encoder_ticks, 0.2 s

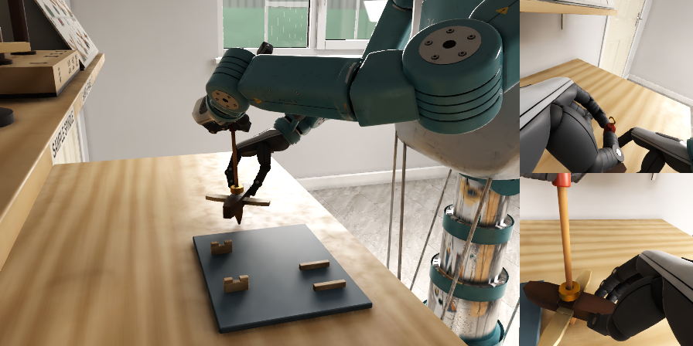R joints 9 29 -42 109 -10 -56 99, 447 -130 61, 29 49 -82, 85 -52 0, 19, tips 15 29 124, 23 63 126, 6 63 125. L joints 57 13 -66 69 96 -46 11, 472 -96 191, -50 -60 -62, -79 61 6, 2, tips 18 -34 106, 19 -58 108, 7 -45 63. Torso joints 400. Base. Camera 582 716 388, -18 -93 -33, -98 19 1
2150,2381,1569,3283,1930,1411,3176,19,15,29,124,23,63,126,6,63,125,2699,2198,1295,2829,3146,1523,2178,2,18,-34,106,19,-58,108,7,-45,63,400,0,0,2048

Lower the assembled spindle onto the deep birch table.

2150,2381,1569,3283,1931,1411,3176,4,19,55,115,21,46,120,6,53,121,2694,2199,1296,2828,3146,1525,2172,0,20,-57,91,23,-37,93,7,-45,63,399,0,0,2048
